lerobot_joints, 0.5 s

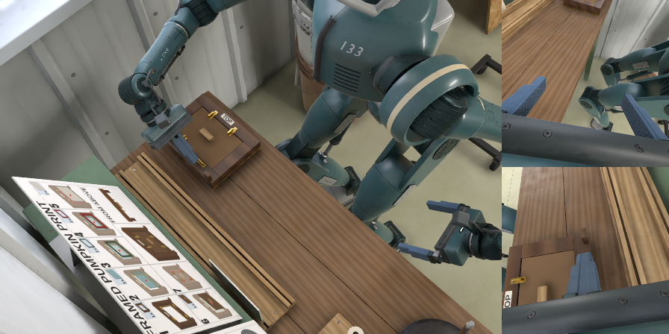R joints 48 35 -51 89 -82 82 -68, 454 -81 69, -21 67 -71, 96 29 0, 0. L joints -52 12 69 130 -67 105 -87, 124 343 106, 38 -74 -56, -91 -41 -7, 110. Torso joints 329. Base. Camera 574 649 1307, -16 -45 -88, -87 49 -9
{"right_j1.pos": 48.4, "right_j2.pos": 35.1, "right_j3.pos": -50.7, "right_j4.pos": 88.5, "right_j5.pos": -82.5, "right_j6.pos": 81.9, "right_j7.pos": -67.6, "right_grip.pos": 0, "left_j1.pos": -52.5, "left_j2.pos": 12.1, "left_j3.pos": 68.9, "left_j4.pos": 129.8, "left_j5.pos": -67.3, "left_j6.pos": 105.3, "left_j7.pos": -87.3, "left_grip.pos": 100, "t1.pos": 329.3, "forward.pos": 0.0, "left.pos": 0.0, "turn_left.pos": 0.0}

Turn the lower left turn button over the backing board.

{"right_j1.pos": 47.5, "right_j2.pos": 32.5, "right_j3.pos": -52.1, "right_j4.pos": 86.6, "right_j5.pos": -82.7, "right_j6.pos": 81.5, "right_j7.pos": -70.6, "right_grip.pos": 0, "left_j1.pos": -52.5, "left_j2.pos": 12.1, "left_j3.pos": 68.9, "left_j4.pos": 129.8, "left_j5.pos": -67.3, "left_j6.pos": 105.3, "left_j7.pos": -87.4, "left_grip.pos": 100, "t1.pos": 329.3, "forward.pos": 0.0, "left.pos": 0.0, "turn_left.pos": 0.0}
